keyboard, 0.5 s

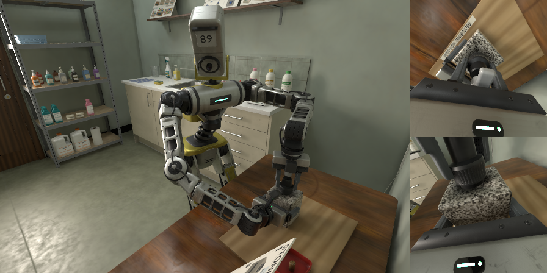R 273 554 621, 72 24 65, 67 0 -74, 95. L 278 475 626, 0 100 1, 96 0 -28, 48. Base. Camera 626, -1 41 91, 100 2 0

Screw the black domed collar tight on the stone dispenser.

R> x10 L> a1 r1 w1 e2 z40
